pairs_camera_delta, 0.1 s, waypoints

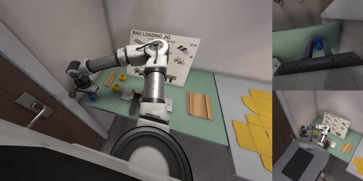R -274 41 633, 0 60 80, -98 -15 11, 32. Base. Camera 1370, 0 -59 -81

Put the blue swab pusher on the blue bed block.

position x=+0 y=+0 z=+1 rotation rx=+0.5 ry=-0.4 rz=+0.3 grip=-32 | base forward=+0 left=+0 turn_left=+0.0
